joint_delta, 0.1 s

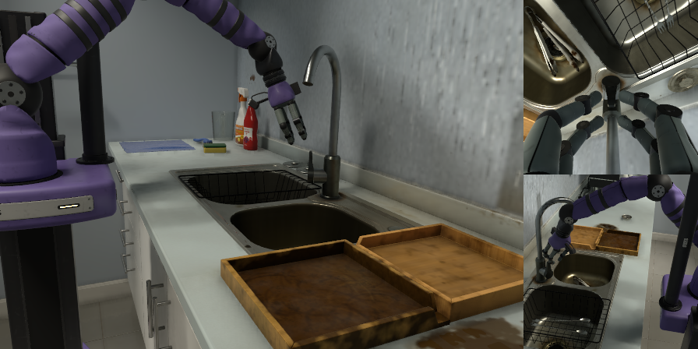R joints -99 41 -4 79 -17 42 -41, 55 658 983, 21 34 -92, -85 53 0, 20, tips 18 -18 146, 18 18 146, -18 17 147, -18 -17 147. Torso joints 543. Camera 1023 120 1132, -89 40 -23, 41 91 2

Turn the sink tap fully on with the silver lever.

R512520505471502506489492t500504500i500495500m500495500r500505500
